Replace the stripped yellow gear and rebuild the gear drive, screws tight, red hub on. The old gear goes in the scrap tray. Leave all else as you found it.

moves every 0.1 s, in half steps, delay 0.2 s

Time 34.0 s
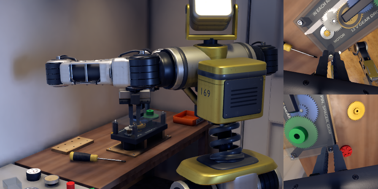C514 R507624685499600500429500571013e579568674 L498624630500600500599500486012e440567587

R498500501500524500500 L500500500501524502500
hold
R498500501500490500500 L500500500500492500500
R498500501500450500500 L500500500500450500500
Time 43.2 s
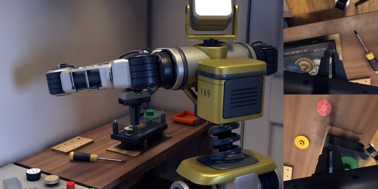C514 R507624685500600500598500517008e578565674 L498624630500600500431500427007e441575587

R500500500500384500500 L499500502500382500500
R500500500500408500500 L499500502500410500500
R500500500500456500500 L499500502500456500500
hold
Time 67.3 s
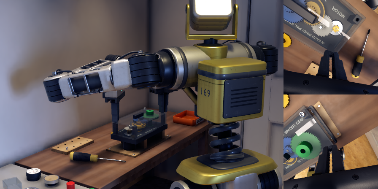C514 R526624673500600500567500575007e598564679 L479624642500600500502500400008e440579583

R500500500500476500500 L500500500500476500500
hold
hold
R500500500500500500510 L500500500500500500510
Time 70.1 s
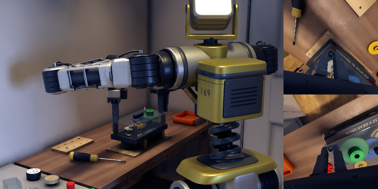C514 R526624673500600500415500447013e598568678 L480624642500600500526500597012e438572583

R500500500500618500500 L498500499498618501500
R500500500500618500500 L500500500500618500500
R500500500500618500500 L500500500500618500500
R500500500500610500487 L500500500500610500487
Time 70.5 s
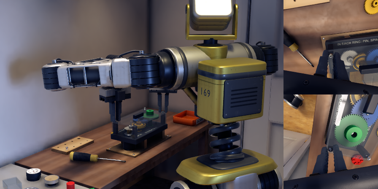C514 R526624673500600500406500533013e598570678 L479624642500600500592500540012e438569583

R500500500500568500500 L500500500500568500500
R500500500500524500500 L500500500500524500500
hold
R500500500500492500500 L500500500500492500500
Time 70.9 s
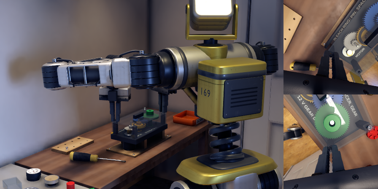C514 R526624673500600500444500583008e598571678 L479624642500600500597500477008e438569583

R500500500500450500500 L500500500500450500500
R500500500500404500500 L500500500500406500500
R500500500500386500500 L500500500500386500500
R500500500500384500500 L500500500500382500500
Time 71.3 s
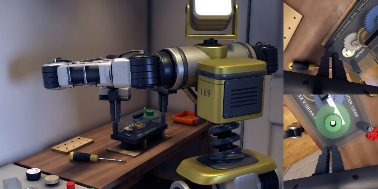C514 R526624673500600500425500566007e598570678 L479624642500600500600500503007e438570583

R500500500500382500500 L500500500500382500500
R500500500500382500500 L500500500500382500500e500500500
R500500500500382500500 L500500500500382500500
R500500500500382500500 L500500500500382500500
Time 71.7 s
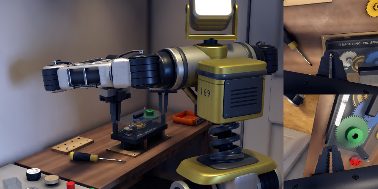C514 R526624673500600499401500483007e598569678 L479624642500600500561500580007e438571583

R500500500500382500500e502488501 L500500500500382500500
R500500500501382502500 L500500500500382500500
R500500500500382500500 L500500500500382500500
R500500500500382500500 L500500500500382500500
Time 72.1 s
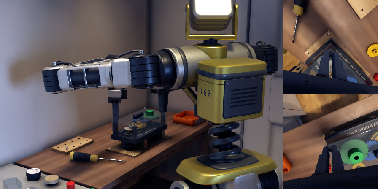C514 R526624673500600500452500412007e598567678 L479624642500600500476500597007e438572583

R500500500500382500500 L500500500500382500500
R500500500500382500500 L500500500500382500500
R500500500500382500500 L500500500500382500500
R500500500500382500500 L500500500500382500500
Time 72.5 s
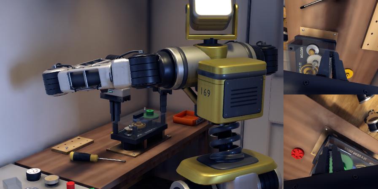C514 R526624673500600500539500408007e597566678 L479624642500600500409500541007e439574583

R500500500500382500500 L500500500500382500500e499502498
R500500500500382500500 L500500500500382500500
R500500500500382500500 L500500500500382500500
R500500500500382500500 L500500500500382500500
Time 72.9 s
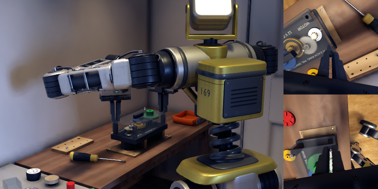C514 R526624673500600500596500473007e597565678 L479624642500600500411500454007e439576583

R500500500500382500500 L500500500500384500500
R500500500500382500500 L500500500500384500500
R500500500500382500500 L500500500500382500500
R500500500500392500500 L500500500500390500500
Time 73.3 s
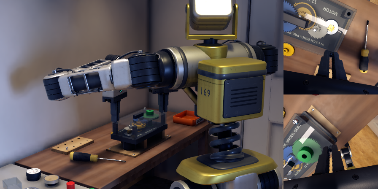C514 R526624673500600500581500558007e597564679 L479624642500600500479500402007e440578583

R500500500500432500500 L500500500500432500500
L500500500500476500500
hold
hold
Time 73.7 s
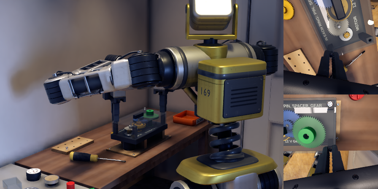C514 R526624673500600500531500595007e598564679 L479624642500600500542500409007e440580582

R500500500500500500510 L500500500500500500510
R500500500500500500505 L500500500500500500505
hold
hold
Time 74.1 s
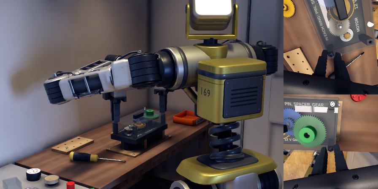C514 R526624673500600500531500595012e598564679 L479624642500600500542500409016e440580582

R500500500500508500500 L500500500500508500500
R500500500500550500500 L500500500500550500500
R500502500500594500500e500498500 L500500500500594500500
R500502500500614500500 L500500500500614500500
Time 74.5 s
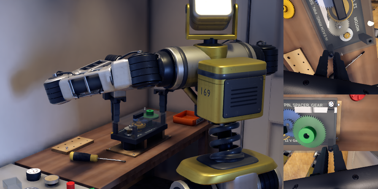C514 R526624673500600500546500589012e598564679 L479624642500600500527500404012e440579583

R500500500500618500500 L500500500500618500500
R500500500500618500500 L500500500500618500500
R500500500500618500500 L500502500500618500500
R498500501500618500500 L500502500500618500500e496486501
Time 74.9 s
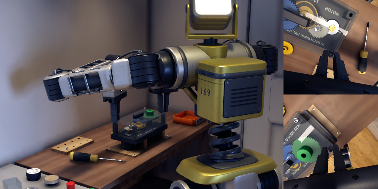C514 R526624673500600501598500521012e597565678 L479624642500600500443500418012e439577583

R498500501500616500500 L500500500500618500500
R500500500500616500500e500500500 L500500500500618500500
R502500499501618502500 L500500500500618500500
R500500500501618502500 L500500500500618500500
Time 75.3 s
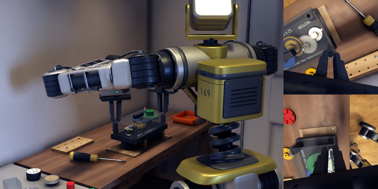C514 R525624673501600500578500438012e597566678 L479624642500600500400500493012e439575583

R500500500500618500500 L500500500500618500500
R500500500500618500500 L500500500500618500500
R500500500500618500500 L500500500500616500500
R500500500500618500500 L500500500500616500500
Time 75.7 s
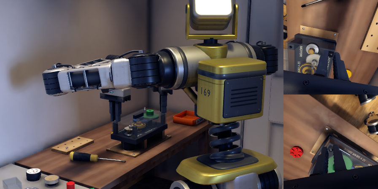C514 R526624673500600500500500400012e597567678 L479624642500600500433500574012e439573583

R500500500500618500500e498496501 L500500500500618500500
R499500498500618500500 L500500500500618500500
R500500500500618500500 L498500501500618500500
R500500500500618500500 L500500500500618500500
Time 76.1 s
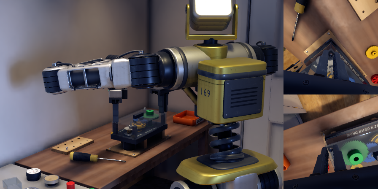C514 R526624673500600500422500438012e597567678 L479624642500600500515500599012e438572583

R500500500500618500500 L500500500498618501500e499486502
R500500500500618500500 L500500500498618501500
R500500500500618500500 L500500500500618500500
R500500500500618500500 L500500500500618500500
